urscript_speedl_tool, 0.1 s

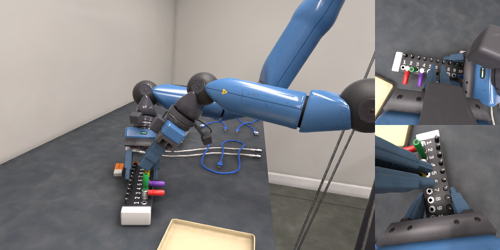R -97 345 651, 4 86 -51, -100 -1 -8, 60. L -82 292 617, -56 83 -5, -8 0 100, 12. Camera 375, 2 30 96, 100 -6 0

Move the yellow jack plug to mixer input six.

speedl(in_tool([-0.001, 0.000, 0.000, 0.00, 0.00, 0.00]), a=5) # right
rq_move(125) # right
speedl(in_tool([-0.023, 0.001, 0.031, 0.00, 0.00, 0.00]), a=5) # left
rq_move(255) # left
